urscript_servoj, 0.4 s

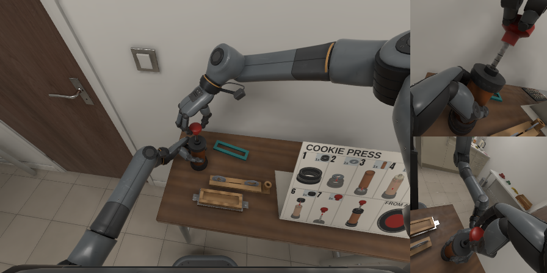R joints 92 42 -106 78 -31 55 92, 509 31 241, -1 -2 -100, -40 91 -1, 31, tips 16 21 123, 25 68 124, 6 70 123, -13 42 57. L joints 1 13 -17 96 73 -46 6, 514 13 81, -14 -89 -44, -98 18 -4, 36, tips 17 -16 123, 25 -66 124, 6 -72 124, -14 -43 56. Torso joints 801. Base. Head 0 53. Camera 123 0 699, 61 0 -79, 0 -100 0
servoj([1.6134, 0.7341, -1.8452, 1.3588, -0.5421, 0.9679, 1.6108]) # right
rq_move(172) # right
set_thumb([0.016, 0.021, 0.123]) # right
set_index([0.025, 0.068, 0.124]) # right
set_middle([0.006, 0.070, 0.123]) # right
set_ring([-0.013, 0.042, 0.057]) # right
servoj([0.0095, 0.2329, -0.2943, 1.6841, 1.2698, -0.8094, 0.1016]) # left
rq_move(159) # left
set_thumb([0.017, -0.016, 0.123]) # left
set_index([0.025, -0.066, 0.124]) # left
set_middle([0.006, -0.072, 0.124]) # left
set_ring([-0.014, -0.043, 0.056]) # left
set_torso([0.801])
set_base([0.000, 0.000, 0.0000])
set_head([0.0007, 0.9187])

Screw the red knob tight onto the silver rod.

servoj([1.6373, 0.8151, -1.8874, 1.5032, -0.5685, 0.7281, 1.8657]) # right
rq_move(212) # right
set_thumb([0.021, 0.056, 0.111]) # right
set_index([0.024, 0.050, 0.118]) # right
set_middle([0.006, 0.055, 0.118]) # right
set_ring([-0.013, 0.041, 0.057]) # right
servoj([0.0116, 0.2300, -0.2968, 1.6805, 1.2672, -0.8078, 0.1040]) # left
rq_move(199) # left
set_thumb([0.018, -0.051, 0.113]) # left
set_index([0.025, -0.054, 0.121]) # left
set_middle([0.005, -0.053, 0.116]) # left
set_base([0.000, 0.000, 0.0003])
